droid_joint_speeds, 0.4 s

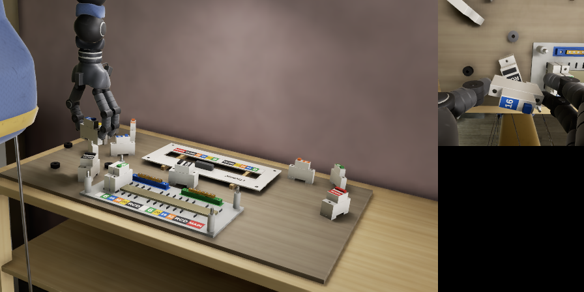R joints 104 16 -122 120 -59 -3 -72, 578 7 160, 1 1 -100, -13 -99 -1, 71, tips 0 -39 178, 15 56 178, -15 53 179. Torso joints 875. Base. Camera -533 -772 598, 89 32 -33, 37 -93 8

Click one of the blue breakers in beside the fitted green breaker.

[-0.03, 0.36, -0.01, 0.21, -0.10, -0.11, 1.37, 0.63, 0.000, 0.000, 0.000, 0.000, 0.000, 0.000, 0.000, 0.000, 0.000, -0.001, 0.000, 0.000, 0.000]
